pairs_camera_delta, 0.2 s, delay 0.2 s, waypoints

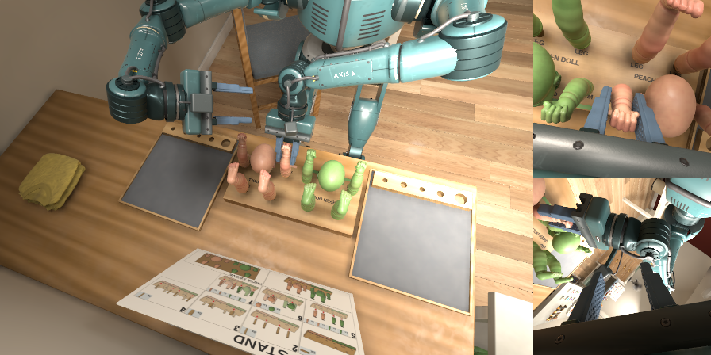R -42 -144 550, 90 -7 43, 4 -97 -24, 46. L 51 -51 720, -5 77 63, -95 -24 21, 28. Base. Camera 755, -8 -44 -90

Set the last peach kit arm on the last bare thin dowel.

R: position x=+0 y=+0 z=+0 rotation rx=+0.1 ry=+0.0 rz=+0.2 | L: position x=+1 y=+1 z=+11 rotation rx=-0.9 ry=-0.3 rz=+0.3 grip=-27 | base forward=+0 left=+0 turn_left=+0.0
